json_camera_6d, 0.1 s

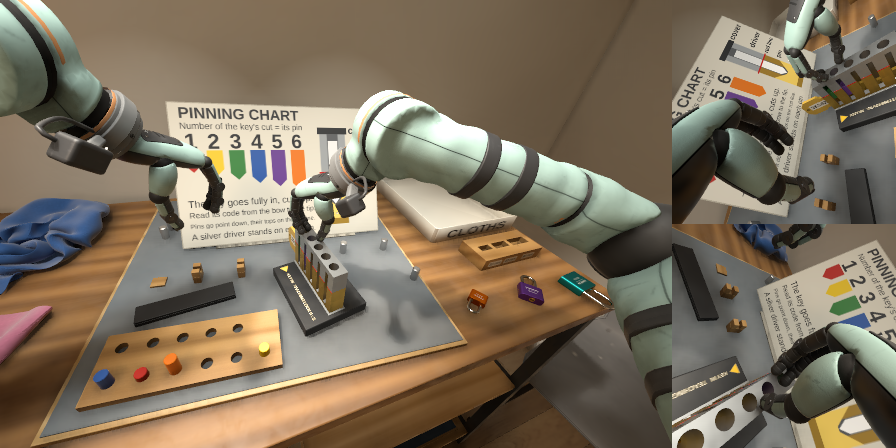R -39 11 412, -9 79 61, -81 -41 41, 19, tips 11 23 104, 18 55 105, 4 53 105. L -182 -15 335, -9 80 59, -51 47 -72, 36, tips 13 -15 105, 18 -64 105, 3 -64 106. Base. Head -16 17. Camera 372, 9 -82 -57
{"right": {"position": [-0.039, 0.011, 0.412], "rotation": [-0.573, 0.460, -0.678, -0.815, -0.410, 0.411], "gripper": 0.019, "thumb": [0.011, 0.023, 0.104], "index": [0.018, 0.055, 0.105], "middle": [0.004, 0.053, 0.105]}, "left": {"position": [-0.182, -0.015, 0.335], "rotation": [0.854, 0.366, -0.370, -0.513, 0.472, -0.717], "gripper": 0.036, "thumb": [0.013, -0.015, 0.105], "index": [0.018, -0.064, 0.105], "middle": [0.003, -0.064, 0.106]}, "base": [0.000, 0.000, 0.000], "head": [-0.275, 0.290]}

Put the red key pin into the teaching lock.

{"right": {"position": [-0.039, 0.012, 0.412], "rotation": [-0.573, 0.460, -0.678, -0.815, -0.410, 0.411], "gripper": 0.013, "thumb": [0.011, 0.025, 0.104], "index": [0.018, 0.053, 0.105], "middle": [0.004, 0.051, 0.105]}, "left": {"position": [-0.182, -0.015, 0.335], "rotation": [0.854, 0.365, -0.371, -0.513, 0.472, -0.717], "gripper": 0.036, "thumb": [0.013, -0.014, 0.105], "index": [0.017, -0.064, 0.105], "middle": [0.003, -0.063, 0.105]}, "base": [0.000, 0.000, 0.000], "head": [-0.274, 0.290]}
